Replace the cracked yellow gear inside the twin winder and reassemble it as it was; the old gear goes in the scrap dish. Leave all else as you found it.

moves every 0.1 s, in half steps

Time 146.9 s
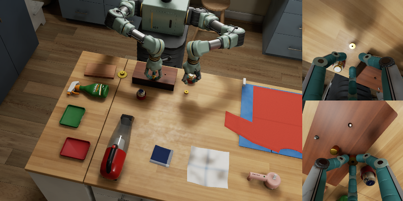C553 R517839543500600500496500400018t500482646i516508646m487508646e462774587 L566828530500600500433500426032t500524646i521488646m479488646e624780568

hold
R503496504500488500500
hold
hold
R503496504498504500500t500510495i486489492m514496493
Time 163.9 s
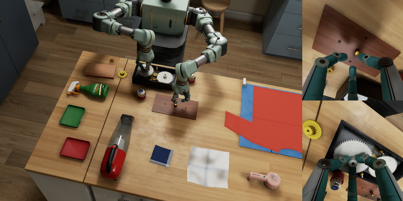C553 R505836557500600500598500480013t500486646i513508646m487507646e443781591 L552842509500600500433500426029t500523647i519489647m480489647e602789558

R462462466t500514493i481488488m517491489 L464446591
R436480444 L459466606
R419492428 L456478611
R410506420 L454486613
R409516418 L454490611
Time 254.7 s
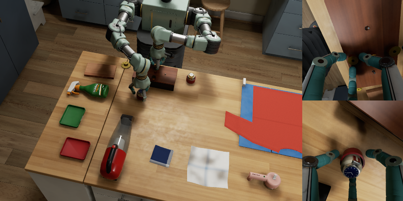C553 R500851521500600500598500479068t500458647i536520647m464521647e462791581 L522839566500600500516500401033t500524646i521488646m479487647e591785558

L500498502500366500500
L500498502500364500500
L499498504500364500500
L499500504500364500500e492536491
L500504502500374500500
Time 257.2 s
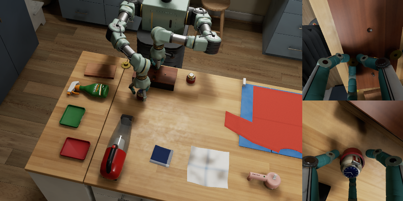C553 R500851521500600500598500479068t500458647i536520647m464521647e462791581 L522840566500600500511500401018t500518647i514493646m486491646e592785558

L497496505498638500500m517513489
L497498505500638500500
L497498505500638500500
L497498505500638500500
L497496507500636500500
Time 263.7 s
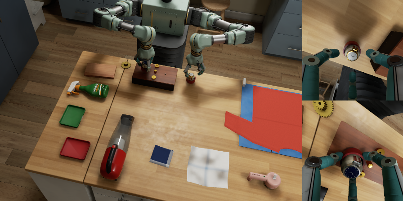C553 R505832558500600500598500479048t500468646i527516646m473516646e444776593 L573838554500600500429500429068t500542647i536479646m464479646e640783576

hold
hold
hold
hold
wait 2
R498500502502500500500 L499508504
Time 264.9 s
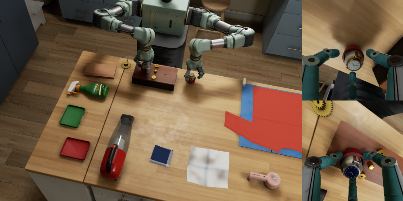C553 R505834558501600501598499479048t500468646i528516646m474516646e443778592 L574848554501600500433500426068t500542647i536479646m464479646e640788575

R498520502m534480480 L498524502
R498524502
R498524502
R498524502
R498522502i464480478m534480479
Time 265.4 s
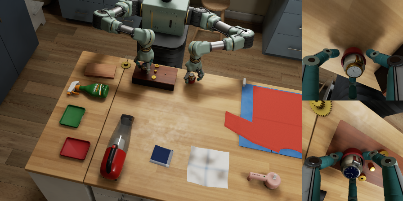C553 R505836558501600501598499479047t500468646i528515646m474515645e443779592 L574851554500600500433500426068t500542647i536479646m464479646e641789575

hold
hold
R498518502
R498510502
R499500504
R499496504
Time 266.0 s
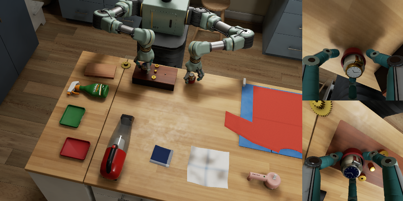C553 R505836558501600501598499479047t500468646i527516646m473515645e443779592 L574851554500600500433500426068t500542647i536479646m464479646e641790574

R499492504
R499492504
R499492504
hold
hold
hold
R499496504
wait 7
Rt500528488i467479480m534482481 Lt500499500i499500500m501500500
Rt500514495i483489493m518490493 Lt500495500i496502500m504502500
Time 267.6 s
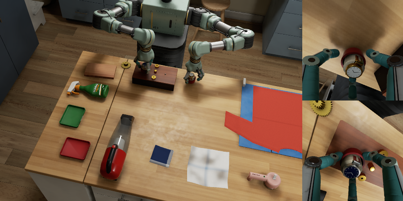C553 R505836558501600501598499479048t500468646i527516646m473515646e443779592 L574851554500600500433500426067t500542647i536479646m464479646e641789575

R498492502t500499500i500500501m500500501 L499496504500498500500
Rt500498500i501501500m499500500 Lt500495500i496502500m504503500
Rt500498500i502501500m498501500 Lt500494500i496502500m504503500
Rt500497500i502501499m498501499 L498498502t500494500i496502500m504503500
Rt500493500i507504499m493504499 Lt500499500i496502500m504502500
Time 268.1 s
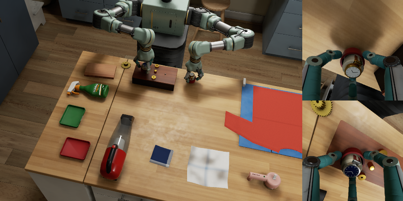C553 R505835558501600501598499479055t500463646i530518647m470517646e443778592 L574851554500600500433500425053t500533647i530482646m470483647e641789575

R499494504i506503500m494504500 Lt500502500i496502500m504502500
R499488504t500496500 Lt500493498i494504498m507504498
R499468504 Lt500480493i479512491m521512491
R498448502 L498492502t500470487i467519481m533518481
R497436505 L496472503t500469485i465521478m535520478
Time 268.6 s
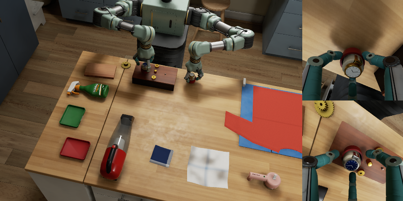C553 R505829558501600501598499479067t500458646i536521647m464520646e444775593 L574851554500600500434501425048t500531646i528483646m473484646e641789575

R491438508 L490448502498502500500t500470486i465521479
R472454525 L474426500m534521479
R448470541 L451414500t500471487
R425488559 L425420498
R412500569 L402436498
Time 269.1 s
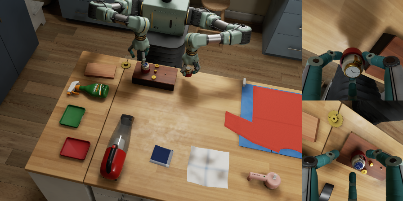C553 R496822565501600501598499479067t500458646i536521647m464520646e437770600 L565835553500600500433500426047t500531646i528483646m473484646e634781573

R409518574 L390458498
R413532571 L386474497
R424554565498498502500 L390486496
R434572556 L398494497500500502500
R452588542 L418502497
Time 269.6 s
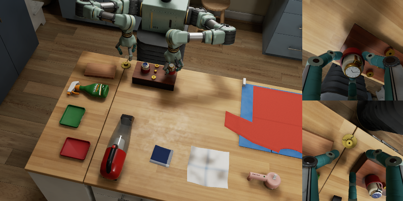C553 R478833580501600500598499480067t500458646i536521647m464520646e418777612 L540831552500600500433500426047t500531646i528483646m473484646e611775565

R468592528 L443506497
R484580515 L469504499
R495560509
R501532504 Lm534520480
R503512504
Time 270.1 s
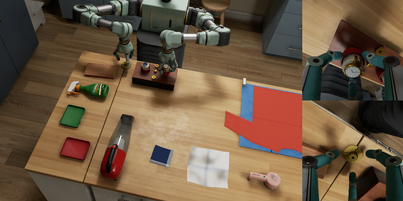C553 R474848582500600500598500480067t500458646i536521647m464520646e412787613 L534832552500600500433500426047t500531646i528483646m473484646e604776563

R502500502
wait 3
L502498502
R502496500
L504498501
Lm535519480
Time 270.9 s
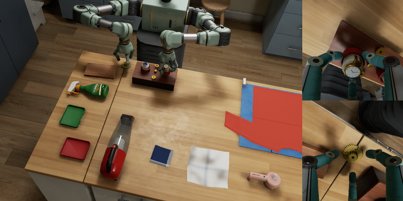C553 R475848582500600500598500480067t500458646i536521647m464520646e412788613 L534832551500600500433500426047t500531646i528483646m473484646e604776563

R502498502
hold
hold
Rt500508500i493496500m507496500 L498500502500500498500
Rt500511500i490494500m510494500 L498504502
Rt500511500i490494500m510494500 L498508502502500498500
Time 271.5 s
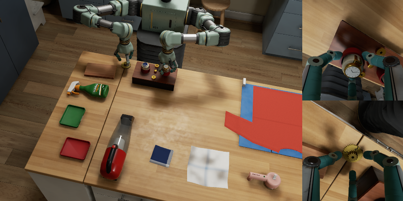C553 R475848582500600500598500480051t500467646i529517647m471516646e412788613 L534833551501600500433500426047t500531646i528483646m474483646e603776563

Rt500507500 L500512502
Rt500507498i490494496m509495497 L500514502
Rt500502500i497498500m502499500 L500518502
Rt500504499i494496498m506497498 L502522502
Rt500514495i483490492m517490492 L502526502
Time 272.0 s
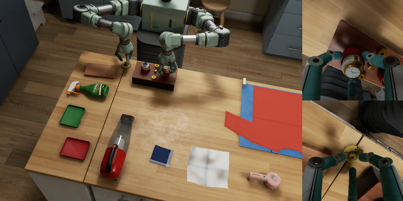C553 R475848582500600500598500480031t500475645i519511645m480512645e412788613 L534835551501600500433501426047t500531646i528483646m474483645e603777562

Rt500500501i499500500m501500500 L502526502
Rt500508498i489494496m511494496 L502528502i465521480m533521480
Rt500494503i510506505m491505505 L500526502
R502500500
R502510500
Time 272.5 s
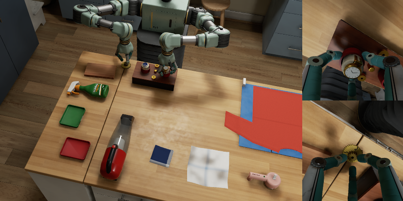C553 R475848582500600500598500480029t500476646i519511646m481511646e412788613 L534836551501600500433500426047t500531646i528483645m474483645e603778562

R504522499t500497501 L502520502
R502532502500502500500 L502512502
R502532502 L502502502
R502522502 L502496502
L500494502
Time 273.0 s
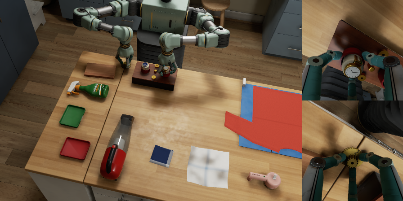C553 R475854582500600500598500479034t500475646i521513646m479512646e412792612 L534836551501600501433501426047t500531646i528483646m474483645e603778562

L500492502
hold
hold
R500498502t500504500i497498500m503498500 L501494504t500477491i473517487m526516487
R500498502500498500500i496498500m504498500 Lt500492498i490506497m510506497
Rt500504500i496498500m504498500 Lt500501500i501500500m499500500
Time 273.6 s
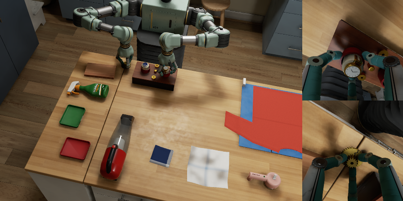C553 R475854582500600500598500479029t500478646i520511646m481511646e412792612 L534836551501600501433501426048t500532646i529483646m474483646e603778562

Rt500504500i496498500m504498500 Lt500502500i501499500m498499500
Rt500504500i496497500m504498500 Lt500503500i502499500m498499500
Rt500504500i496497500m504498500 L502496502t500503500i502498500m497498500
Rt500502500i498499500m504498500 L502494502t500507500i506497500m493497500
R500492502t500503499i495497498m505497498 L502488502
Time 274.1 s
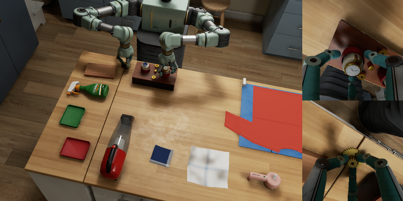C553 R475854582500600500598500480020t500482647i516509647m485509647e412792612 L534835551501600501433501426062t500539646i534480646m468480646e603777562

R500468502t500511495i486492492m513492492 L500472502i503499500
R500438502t500517491i478487486m521488486 L500452502t500502500m497499500
R502402502498502500500i480488487m519489487 L501432504
R503378504i481488488m518490489 L503422504498500502500
R503366504e518418523 L503428504
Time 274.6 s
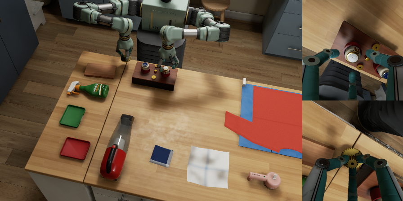C553 R475836582500600500598500479017t500483646i514509646m487507646e413783614 L534823551500600500433500426067t500542646i536479646m464479646e603771565

R503370504 L502444502
R502394502 L500466502
R502422502t500517491i479487486m520489487
R500454502t500518491i478486485m522488486
hold
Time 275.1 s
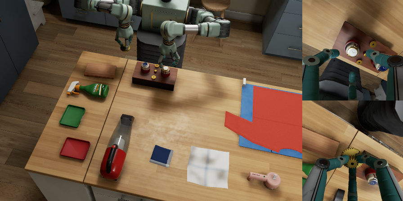C553 R475817582500600500598500479016t500483646i514508646m487507646e416770619 L534817552500600500433500426067t500542646i536479646m464479646e602767567

hold
hold
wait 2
B500499501
B498495503
B496489507
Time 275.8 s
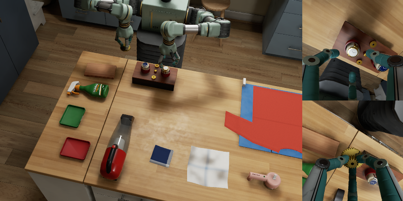C553 R475817582500600500598500480016t500483646i514508646m487507646e416769619 L534817552500600500433500426067t500542646i536479646m464479646e602767568

B495483512
B493477516
B491471519
B489465523
B488460526
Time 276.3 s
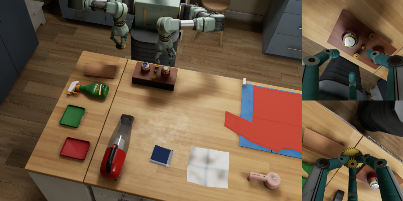C553 R467817585500600500599500487016t500483646i514508646m487507646e407769618 L528817560500600500439500421067t500542646i536479646m464479646e596767578

B487455530
B486451533
B484447536
B483443538
Rt500518490i479485485m521489486 B482439541
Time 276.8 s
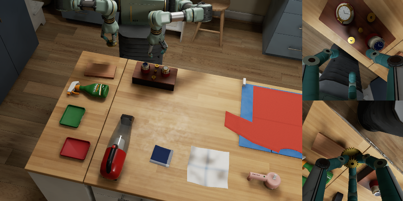C553 R453817590500600500600500499016t500483646i514508646m487507646e389769615 L517817572500600500449500414067t500542646i536479646m464479646e582767599

B482435543
B481433544
B481431546
B480429547
B480427548
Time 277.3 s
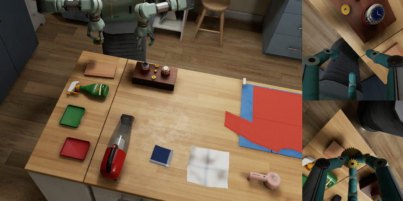C553 R432817594500600500599500516016t500483646i514508646m487508645e367769608 L498817587500600500464500407067t500542646i536479646m464479646e559767623

B480427548
B480427549
B479427549
B479428548
L500498502 B480429547
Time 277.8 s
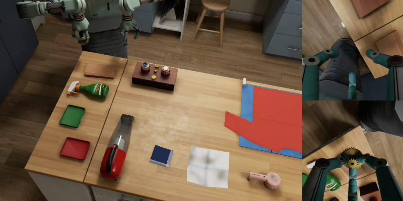C553 R411817593500600500594500534016t500483646i514508646m487508645e344769595 L477817598500600500482500402067t500542646i536479646m464479646e530767645

B481431546
B482434544
B482437542
B483439540
B483443538
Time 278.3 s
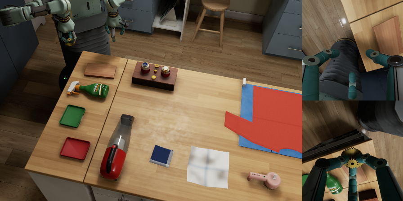C553 R392817590500600500588500548016t500483646i514508646m487508645e325769581 L456817605500600500497500400067t500542646i536479646m464479646e501767660

B484447536
B486451533
B487456529
B488461526
B490467522
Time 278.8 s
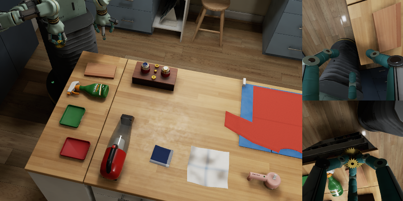C553 R380817586501600500582500557016t500483646i514508646m487508645e313769569 L443817607500600500507500400067t500542646i536479646m464479646e479767668

B492472519
B493478515
B495484511
B497490507
Ri478487485m520488487 B498495503
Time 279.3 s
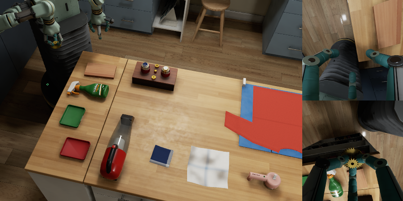C553 R374817583501600500579500561016t500483646i514508646m487508645e309769563 L436817608500600500513500401067t500542646i536479646m464479646e469767670

B500495504
B503489508
B507479515
B510470521
B512462527
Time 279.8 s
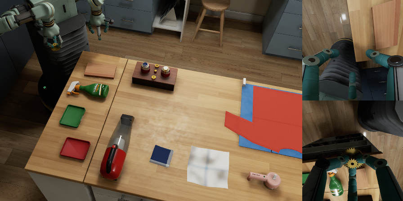C553 R374817577500600500576500565016t500483646i514508646m487507646e308769555 L434817605500600500518500402067t500542646i536479646m464479646e464767668

B514454532
B516448536
B519443540
B521439544
B522435547
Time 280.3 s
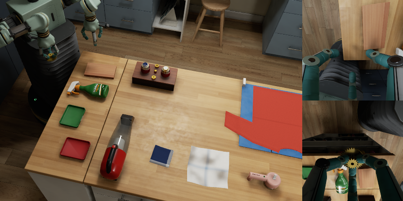C553 R372817556500600500566500575016t500483646i514508646m487507646e311769526 L428817592500600500532500405067t500542646i536479646m464479646e449767660

B522433548
B523432548
B523432548
B522434547
B520437545
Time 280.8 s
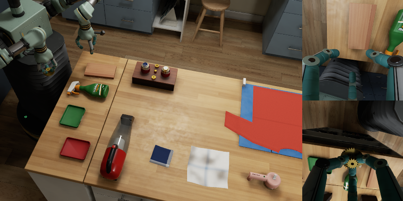C553 R374817531500600500553500585016t500483646i514508646m487507646e320769490 L423817576500600500546500411067t500542646i536479646m464479646e433767646

B519441542
B518447539
B516453534
B513460529
Ri479485485m521489487 B510467523
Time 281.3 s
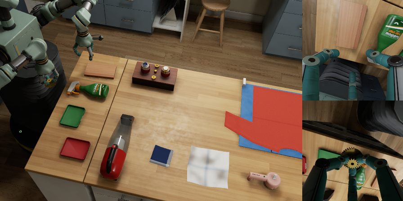C553 R380817511500600500541500591016t500483646i514508646m487507646e331769463 L422817562500600500559500419067t500542646i536479646m464479646e422767634

B507476517
B504485511
B502493505
hold
hold
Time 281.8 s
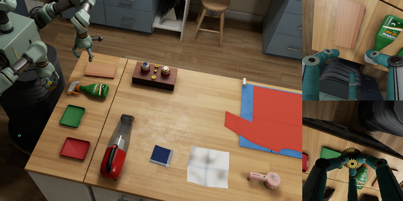C553 R381817508500600500538500592016t500483646i514508646m487508646e335769457 L422817560500600500561500421067t500542646i536479646m464479646e419767630

hold
hold
hold
hold
hold
hold
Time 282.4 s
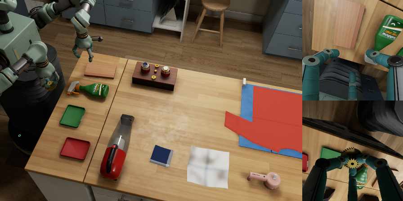C553 R381817507500600500538500592016t500483646i514508646m487508646e334769457 L422817560500600500561500421067t500542646i536479646m464479646e419767630

R509498480
R522498452
R536498421
R545496403
R549498394
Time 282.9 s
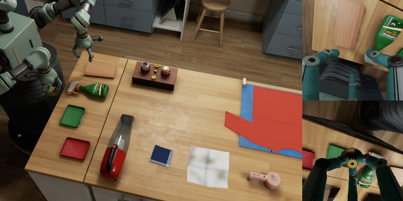C553 R387817496500600501538499592016t500483646i514508646m487508646e331771454 L422817560500600500561500421067t500542646i536479646m464479646e419767630

R551498390
R551502390
R553504390
R551510392
R551516394
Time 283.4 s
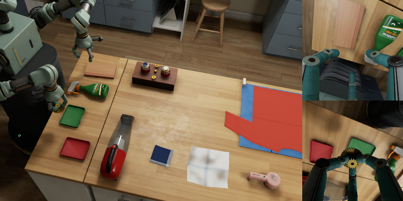C553 R399818470500600501538499592016t500483646i514508646m487508646e331772454 L422817560500600500561500421067t500542646i536479646m464479646e419767630

R551524394
R550532396
R546546401
R542558410
R536574425
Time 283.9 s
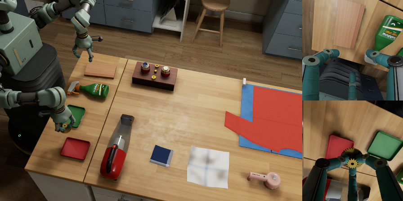C553 R410828446500600501538499592016t500483646i514508646m487508646e340778455 L422817560500600500561500421067t500542646i536479646m464479646e419767630

R527582445
R515576469
R506560487
R500532498
R498512502498500500500
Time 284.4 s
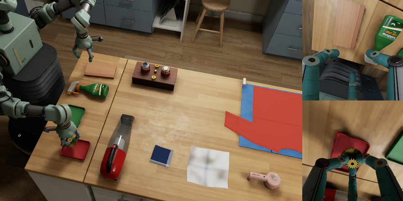C553 R414843438500600501538500592016t500483646i514508646m487508646e345787454 L422817560500600500561500421067t500542646i536479646m464479646e419767630

hold
hold
Rt501518490i478487486m520488488
hold
hold
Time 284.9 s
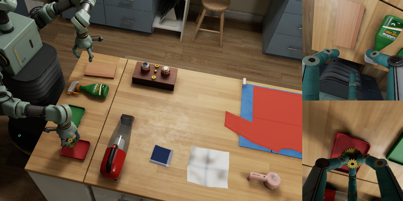C553 R414844438500600500538500592016t500484646i514509646m486507646e345788454 L422817560500600500561500421067t500542646i536479646m464479646e419767630

R497496505
Rt501518490i479485485m522488486
hold
hold
R506518497
R513538492
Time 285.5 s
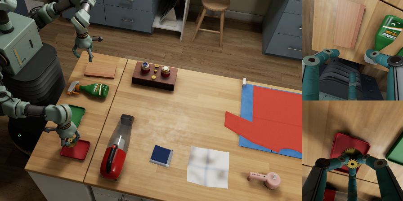C553 R414844438500600500538500592016t500484645i513509646m486507646e345788454 L422817560500600500561500421067t500542646i536479646m464479646e419767630

R511550494
R506546497
R498528502
Ri480484486m522489486
hold
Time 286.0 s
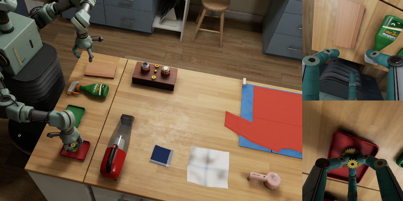C553 R416853437500600500538500592016t500484645i514509646m486508646e347793454 L422817560500600500561500421067t500542646i536479646m464479646e419767630

R498496502
hold
hold
Rt500514493i484488490m517491490
Rt500505498i494496497m506497497
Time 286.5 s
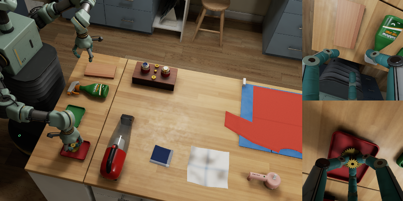C553 R416853437500600500538500592017t500484646i514508646m486508646e347793454 L422817560500600500561500421067t500542646i536479646m464479646e419767630

Rt500499500i501500500m499500500
Rt500498500i502501500m498501500
R498492502t500497500i502501500m498501500
R498486502t500496500i503502500m497502500
R497466505t500494500i505503500m494503500
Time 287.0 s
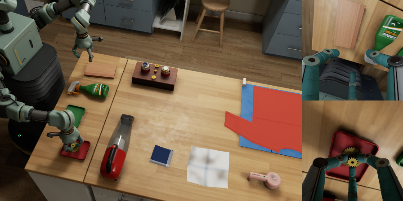C553 R416852437500600500538500593025t500478646i518511646m483510646e347793454 L422817560500600500561500421067t500542646i536479646m464479646e419767630

R497444505t500496500m495503500
R493416507
R488396510
R473390521i501500500
R461396533
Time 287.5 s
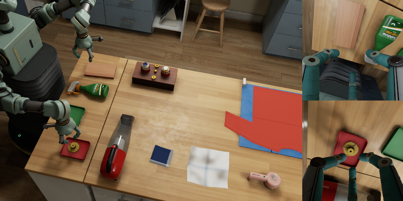C553 R414832439500600500538500593034t500475646i521513646m479512646e346783457 L422817560500600500561500421067t500542646i536479646m464479646e419767630

R443420546
R432446554
R433474550
R448488539
R469496523
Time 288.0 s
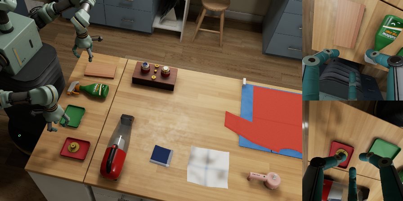C553 R401823448500600499538501592034t500475646i522512646m479512646e332776452 L422817560500600500561500421067t500542646i536479646m464479646e419767630

hold
hold
hold
hold
hold
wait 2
